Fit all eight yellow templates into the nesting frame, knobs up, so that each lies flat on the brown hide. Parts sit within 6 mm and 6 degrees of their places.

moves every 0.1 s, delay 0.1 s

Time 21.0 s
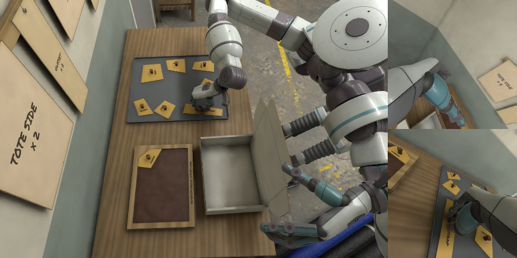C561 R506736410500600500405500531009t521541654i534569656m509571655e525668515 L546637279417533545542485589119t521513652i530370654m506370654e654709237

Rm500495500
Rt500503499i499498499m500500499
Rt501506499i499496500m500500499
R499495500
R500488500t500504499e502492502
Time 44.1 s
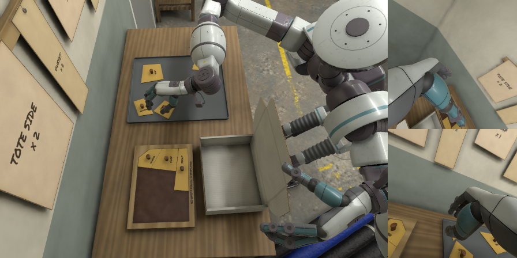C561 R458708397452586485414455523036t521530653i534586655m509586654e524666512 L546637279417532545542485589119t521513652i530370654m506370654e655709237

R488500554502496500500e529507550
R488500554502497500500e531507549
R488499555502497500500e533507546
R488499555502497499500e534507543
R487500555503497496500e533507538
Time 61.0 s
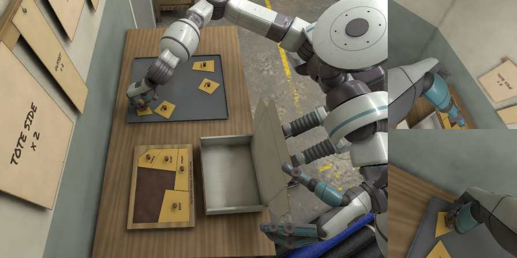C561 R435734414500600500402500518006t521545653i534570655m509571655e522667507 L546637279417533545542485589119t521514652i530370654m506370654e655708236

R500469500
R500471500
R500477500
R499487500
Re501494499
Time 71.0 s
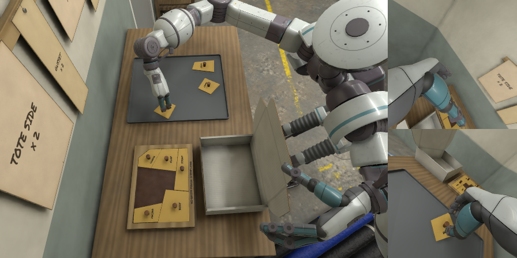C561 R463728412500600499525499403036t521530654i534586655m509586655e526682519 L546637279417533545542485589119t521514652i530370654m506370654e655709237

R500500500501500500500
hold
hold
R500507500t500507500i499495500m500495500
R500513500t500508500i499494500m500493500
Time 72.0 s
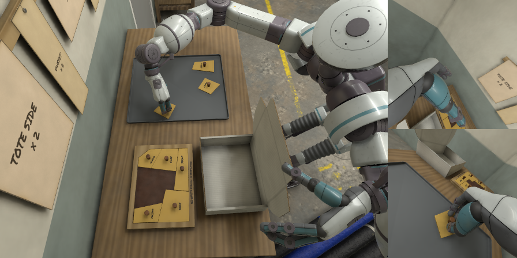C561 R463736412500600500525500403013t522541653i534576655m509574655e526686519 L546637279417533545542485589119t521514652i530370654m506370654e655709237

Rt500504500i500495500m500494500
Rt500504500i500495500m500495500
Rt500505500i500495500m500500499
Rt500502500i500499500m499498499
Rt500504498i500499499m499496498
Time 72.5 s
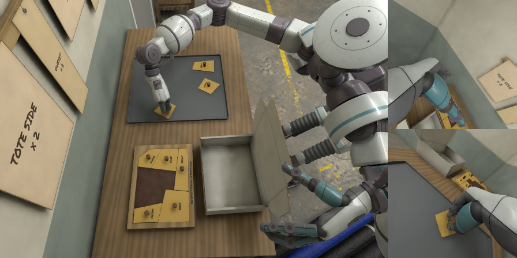C561 R462736412500600500525500403007t522544654i534571655m509570655e526686519 L546637279417532545542485589119t521514652i530370654m506370654e655709237

hold
Rt500505498i499497499m500496499
R500495500t500504499e500495500
R500488500e500492500
R500477500e501489501
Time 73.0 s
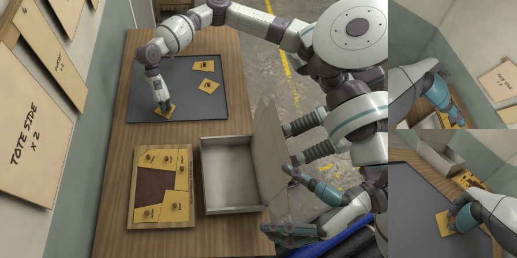C561 R462735412500600500526500403005t522544653i534571655m509567654e526684519 L546637279417533545542485589119t521514652i530370654m506370654e655709237

R500471500e500488499
R500470500e499488497
R500477500e499490497
R500488500
hold
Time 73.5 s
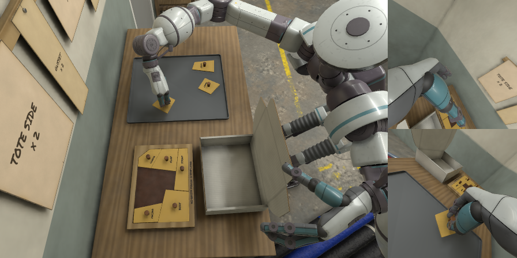C561 R462722412500600500525500403005t522544653i534571655m509567654e526679518 L546637279417532545542485589119t521514652i530370654m506370654e654709237

hold
hold
hold
R499499491500504500500
R497499482500509500500
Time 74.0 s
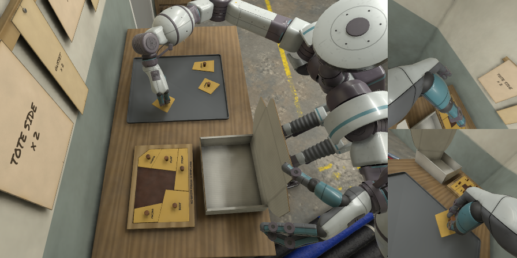C561 R462722411500600500523500403005t522544653i534571655m509567654e525679518 L546637280417533545542485589119t521514652i530370654m506370654e654709237

R497499478500514500500
R497499479500517500500e501492500
R497499481500519500500e501489500
R497499481500520500500e500489498
R497499481500520500500e501489499
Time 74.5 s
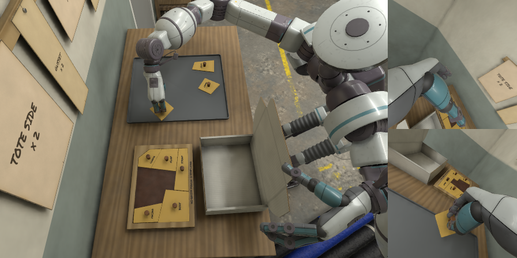C561 R460721399501600501490501401005t522544653i534571655m509567654e525675515 L546637280417532545542485589119t521514652i530370654m506370654e655708237

R497498480499519500500e500488497
R497500480500519500500e499485494
R497499480500520501500
R497499480500520501500
R497499481500519500500
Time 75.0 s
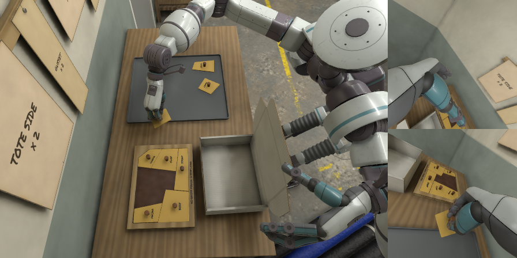C561 R459721390501600500459500409005t522544653i534571655m509567654e524667511 L546637279417533545542485589119t521514652i530370654m506370654e655708236

R497499480500519500500
R497499480500519501500
R497500480500519501500e496481481
R497499480500520500500
R498499480500520500500t499504499i500497499m500499500
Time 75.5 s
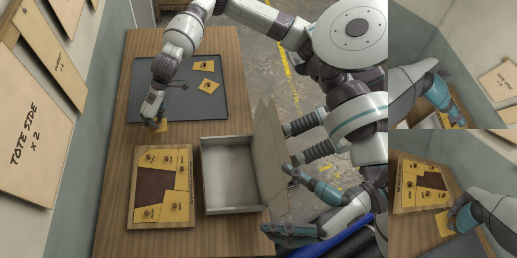C561 R457720379501600500430501428005t522544653i534571655m509567654e522659502 L546637279417533545542485589119t521514652i530370654m506370654e655708236

R497499480500519501500
R497500480500519501500
R497500480500519500500e495485471
R498499480501519500500
R498499480501519500500
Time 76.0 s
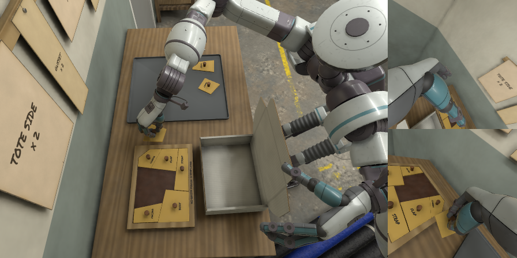C561 R455720368501600499408501460005t521544653i534571655m509568655e519652488 L546637279417533545542485589119t521514652i530370654m506370654e655708237

R497499480500519500500
R497499480500519500500
R497499480501519500500
R497500479501519500500e498491461
R498499479500519501500e499491460
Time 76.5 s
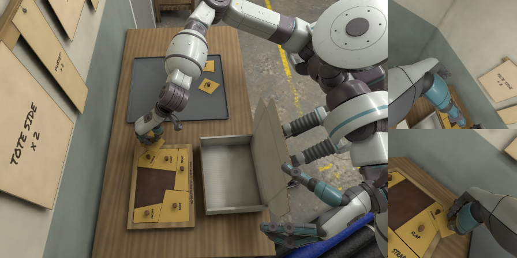C561 R454720358501600499400501490005t521544653i534571655m509568655e517648470 L546637280417533545542485589119t521514652i530370654m506370654e655708237

R498499479500519501500e500494462
R498500480501519500500e500498461
R497500480501519500500e501498458
R497500480501519500500
R497500480500519500500
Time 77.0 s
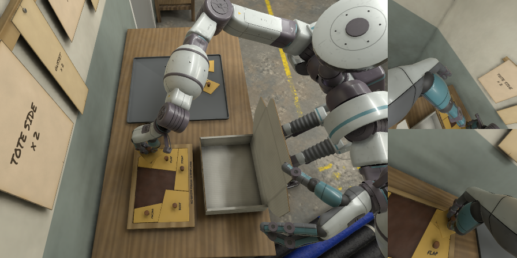C561 R452719348500600498403501525005t521544653i534571655m509568655e517647449 L546637279417533545542485589119t521514652i530370654m506370654e655708237

R498501479500519500500
R497501480501519500500
R498501480501519500500
R498502479500519500500
R497503479500519500500e506520457
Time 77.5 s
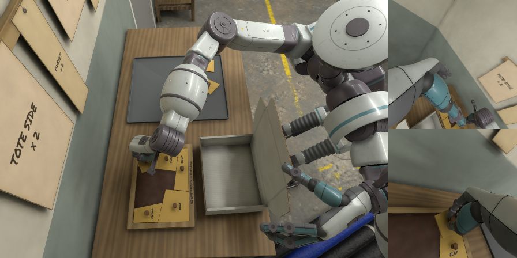C561 R450719337500600497418502557005t521544653i534571655m509568655e519652427 L546637279417533545542485589119t521514652i530370654m506370654e655708236

R497504480501519500500e506529457
R496510478501517500500e506537455
R496517476501514501500t501504499i499497499m500498499e510541457
R498524484501508501500e505538471
R499526494e500528491
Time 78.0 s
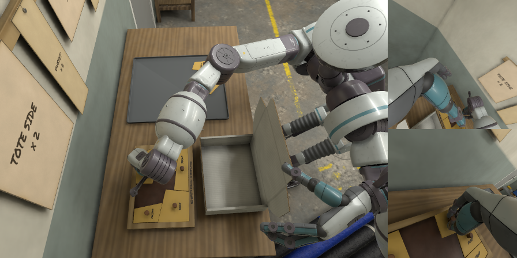C561 R449726326500600498436501577005t522544653i534571655m509568655e523670406 L546637279417533545542485589119t521514652i530370654m506370654e655708236

R499517501e497516501
hold
hold
hold
hold
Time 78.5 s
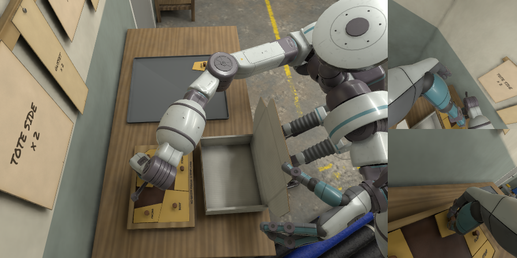C561 R449730326499600498436501577005t522544653i534571655m509567655e522674407 L546637279417532545542485589119t521514652i530370654m506370654e654709237

hold
hold
hold
R499500500501502500500
R498500500501504500500
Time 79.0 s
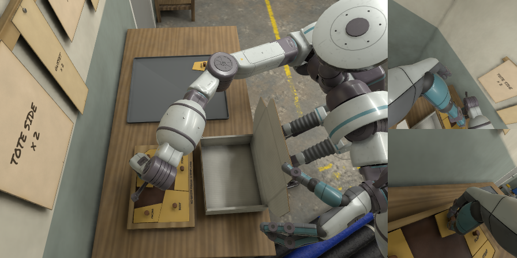C561 R448730327499600499437500578005t522544653i534571655m509567655e522674406 L546637280417533545542485589119t521514652i530370654m506370654e654709237

R498502499501503500500
R499504500
R500506501
R500505501
R500504500
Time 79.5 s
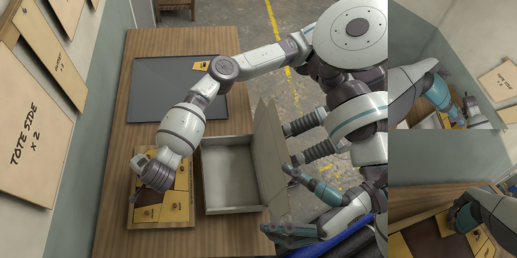C561 R448732327499600500439500579005t522544653i534571655m509567655e523675404 L546637280417533545542485589119t521514652i530370654m506370654e654709237

R499502500
R498501501
R498500503
hold
R499501501
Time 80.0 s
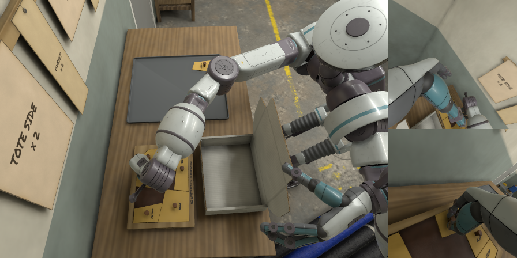C561 R447732327499600500439500579005t522544653i534570654m509567655e523676405 L546637279417532545542485589119t521514652i530370654m506370654e654709237

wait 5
R500500500t500502500i500499500m500499500
R500499500t500499500i500499500m500499500
Ri500501500m500501500
hold
R500499500t500499500i500502500m500502500
R500498500i500502500m500502500
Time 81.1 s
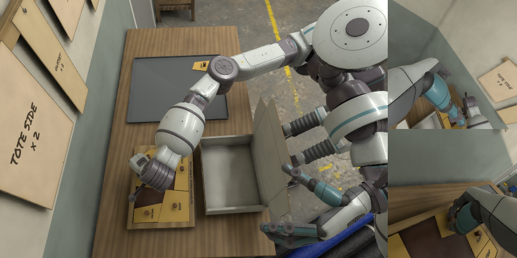C561 R447732327499600500439500579008t522542653i534572655m509568655e523676405 L546637279417533545542485589119t521514652i530370654m506370654e654709237

Rt500495500i500505500m500506500
R500499500t500492500i500508500m500513500
Rt500490500i500510500m500514500
Rt500492500i500509500m500511500
hold
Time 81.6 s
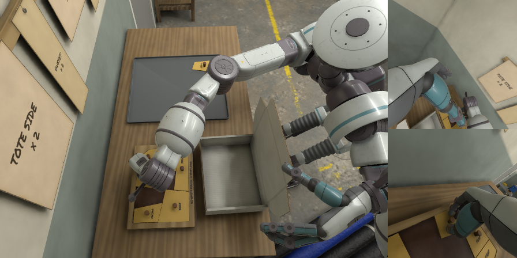C561 R447732327499600500439500579031t521532653i534583655m509584655e523675405 L546637279417533545542485589119t521514652i530370654m506370654e654709237

Rt500499500
hold
hold
R500491500
R500480501
R503466507499500503500
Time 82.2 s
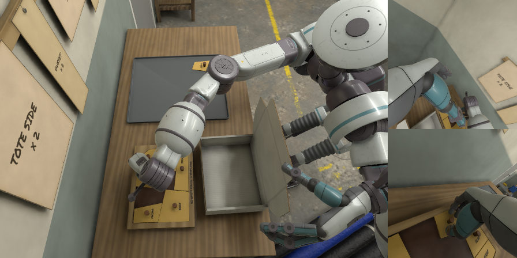C561 R447728327499600500439500579035t521530653i534585655m509586655e523674405 L546637279417533545542485589119t521514652i530370654m506370654e654709237

R507459514498501506500e491473531
R511461525496501510500e485470549 Le500499500
R515471534495501512500e484472562
R518478542495501514500e487469567
R522485549494502515500e491471570
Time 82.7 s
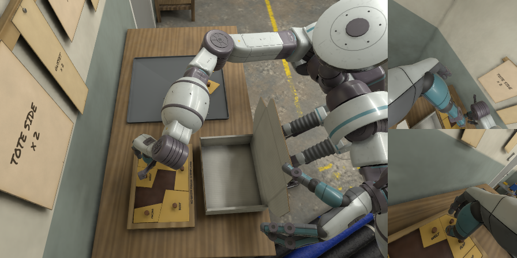C561 R453711341479598493441493580035t521530653i534585655m509586655e516659430 L546637280417532545543485589119t521514652i530370654m506370654e654709237

R525490553494502514500e494479571
R525495555495502512500e497487567
R523497555496502511500e500492564
R523500555496502509500e502496560
R523502555497502507500e504500558
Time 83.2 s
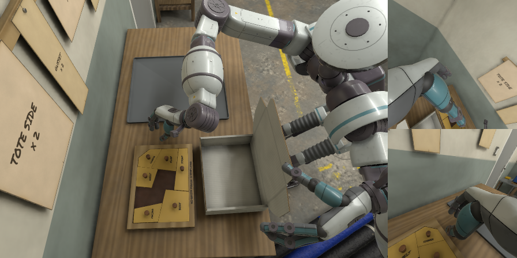C561 R466708371456588483445488583035t521530653i534585655m509586655e515652465 L546637279417532545543485589119t521514652i530370654m506370654e654709237

R523501555498502505500e507499555
R523501555e510498554
R522500555500501500500e512501554
R522501554500502499500e514501552
R522501554e517501553
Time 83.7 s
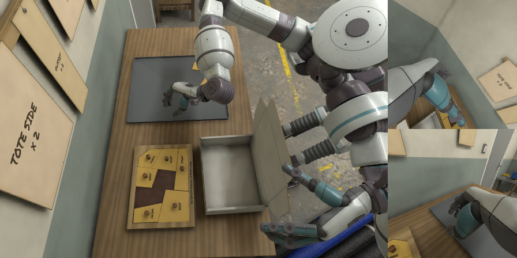C561 R476708396452586482447488584035t521530653i534585655m509586655e520652494 L546637279417532545543485589119t521514652i530370654m506370654e654709237

R522500554500502499500e519504552
R522501555e523504553
R521501555500502498500e526505553
R522501555e529508552
R521499554501502496500e532507552
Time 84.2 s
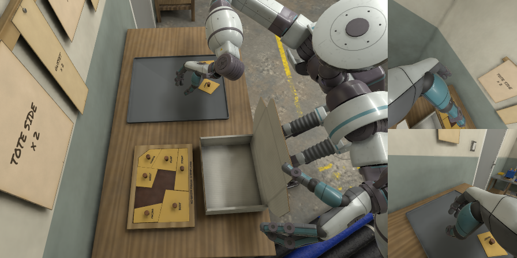C561 R488708425453586483449489585035t521530653i534585655m509586655e533654522 L546637279417532545542485589119t521514652i530370654m506370654e654709237

R521500554502502493500e534509549
R521500553503502491500e536509547
R520500553504501489500
R519502553504501487500
R519504552505502486500
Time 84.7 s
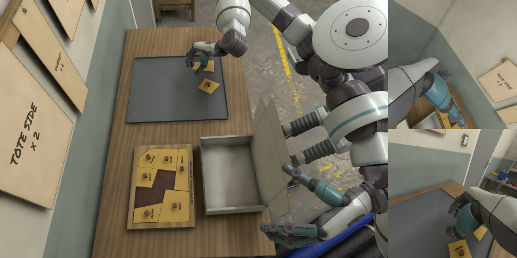C561 R501709455469594488450495586035t521530653i534585655m509586655e552661546 L546637279417532545542485589119t521513652i530370654m506370654e654709237

R519509551506502484500
R518514550506501483500
R515523545506501483500e528515522
R513532538506502485500e520511514
R509536526505501489500e512512509
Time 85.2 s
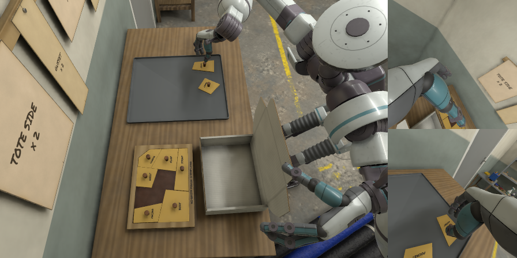C561 R510719478495600497451500587035t521530653i534585655m509586655e568669560 L546637280417532545542485589119t521514652i530370654m506370654e654709237

R504533513503500494500e505512505
R501524504e501507502
hold
hold
R500499500
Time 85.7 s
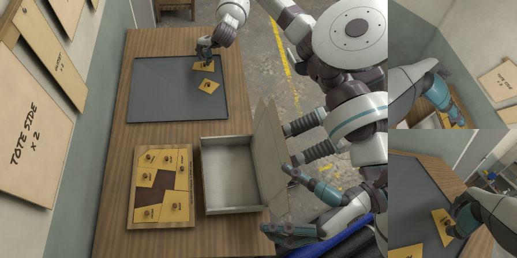C561 R511729481500600500451500587035t521530653i534585655m509586655e570672561 L546637279417533545542485589119t521514652i530370654m506370654e654708236

hold
hold
hold
R500507499t500505500i500496500m500496500
R499514499t500506500i500495500m500494500
R499516500t500506500i500495500
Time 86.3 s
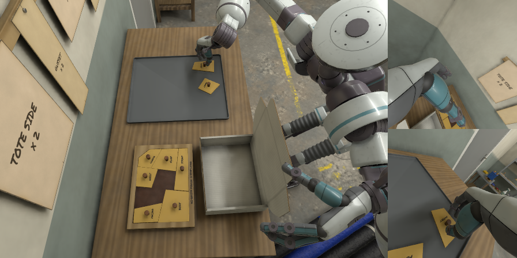C561 R511731481500600500451500587028t521534653i534582655m509582655e569673561 L546637279417532545542485589119t521514652i530370654m506370654e655709236

R500513500t500505500i500495500m500494500
R500509500t500505500i500495500m500494500
R500506500t500505500i500495500m500494500
R500503500t500505500i500495500m500494500
R500502500t500505500i500495500m500494500
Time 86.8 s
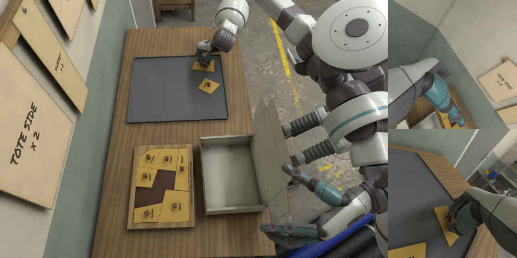C561 R511736481500600500451500587012t522542654i534575655m509573655e569675561 L546637279417533545542485589119t521514652i530370654m506370654e655709236

Rt500505500i500494500m500494500
Rt500505500i500494500m500499500
Rt500502499i499499500m500498499
Rt500505498i499499499m500497498
hold
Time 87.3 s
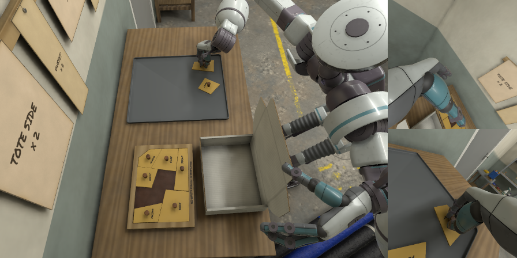C561 R511736481500600500451500587006t522544654i534571655m509570655e569675561 L546637279417533545542485589119t521514652i530370654m506370654e654709236

R500499500
R500495500t500504499
R500488500
R500477500
R500470500e502489500
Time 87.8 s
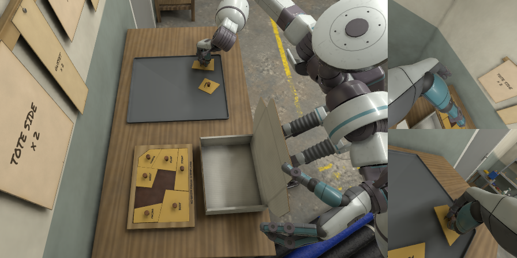C561 R511729481500600500451500587005t522545653i534571655m509570655e569674561 L546637279417533545542485589119t521514652i530370654m506370654e654709236

R500471500e501489499
R500477500e501490499
R500488500e500492498
R500496500
hold
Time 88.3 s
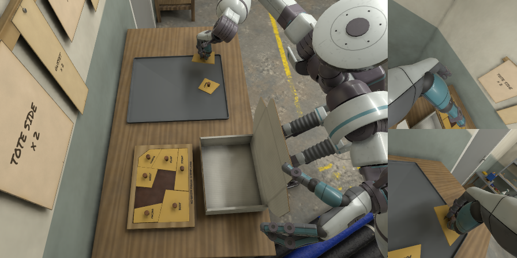C561 R511721481500600500451500587005t522545653i534571655m509570655e570669561 L546637279417533545542485589119t521514652i530370654m506370654e654709237

hold
hold
R495499498500496500500
R489499497500491500500
R485499496500486500500
R484499495500483500500
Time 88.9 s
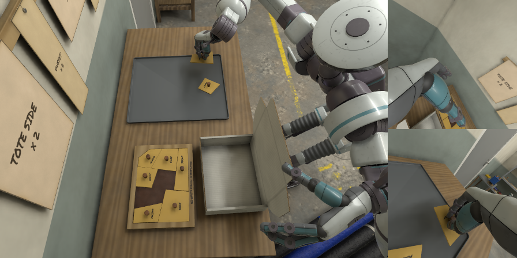C561 R507721480500600500441500581005t522545653i534571655m509570655e570670561 L546637279417533545542485589119t521514652i530370654m506370654e654709237

R483499495499481501500
R483499495499481501500
R482499495499481501500
R482500495499481501500
R482501495499481501500
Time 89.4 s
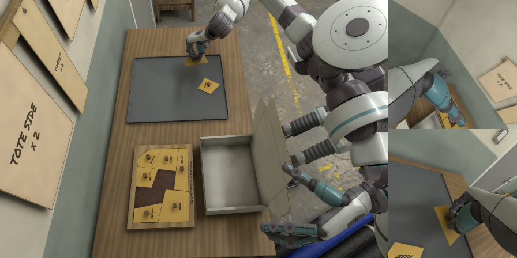C561 R497721477500600500416500554005t522545653i534571655m509570655e574673564 L546637279417533545542485589119t521514652i530370654m506370654e654709237

R483502495499481501500
R483504495499481501500
R484506495499482501500
R486512496499483501500
R488518497499486500500
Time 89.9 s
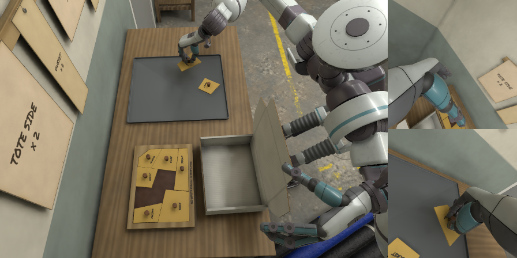C561 R489725474500600500403500524005t522545653i534571655m509570655e576676565 L546637279417533545542485589119t521514652i530370654m506370654e654709237

R493523498499491500500
R498525499
R500520500
R501513500
R500508500
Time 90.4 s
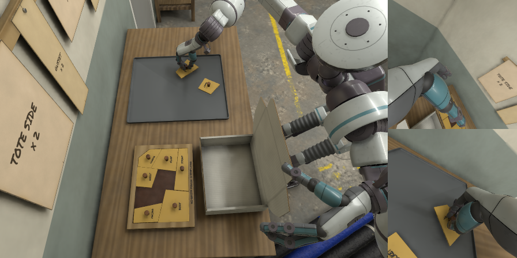C561 R488734474501600499402501519005t522545653i534571655m509570655e577679566 L546637279417533545542485589119t521514652i530370654m506370654e654709237

R500506500
R500504500
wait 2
R500500500t500503499m500498499
R500499500t500501500i500499500m500499500
Rt500499500i500501500m500501500
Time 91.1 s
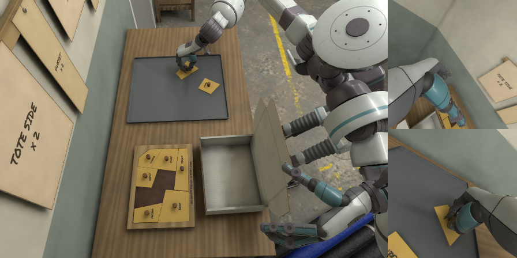C561 R488736474500600499402501519006t522544653i534571655m509570655e577680566 L546637279417533545542485589119t521514652i530370654m506370654e654709237

hold
R500499500t500499500i500502500m500501500
R500498500t500499500m500502500
Rt500497500i500503500m500504500
R500499500t500494500i500506500m500508500
